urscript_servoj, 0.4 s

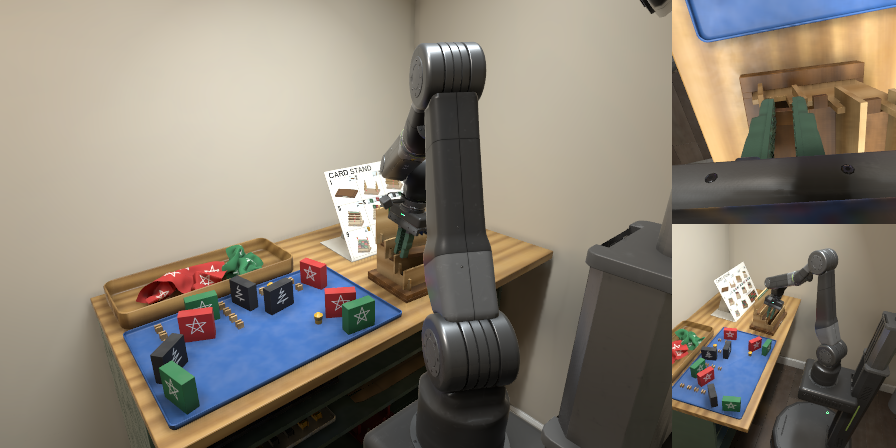R joints 30 30 89 12 58 -122, 458 -258 133, 15 12 -98, 99 -9 14, 14. Torso joints 403. Base. Camera -268 495 618, 75 -56 -36, -60 -80 -2
servoj([0.5218, 0.5224, 1.5490, 0.2092, 1.0076, -2.1221])
rq_move(223)
set_torso([0.403])
set_base([0.000, 0.000, 0.0000])

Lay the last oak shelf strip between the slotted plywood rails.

servoj([0.5224, 0.5506, 1.5680, 0.2143, 0.9612, -2.1335])
rq_move(255)
set_base([0.000, 0.000, -0.0002])
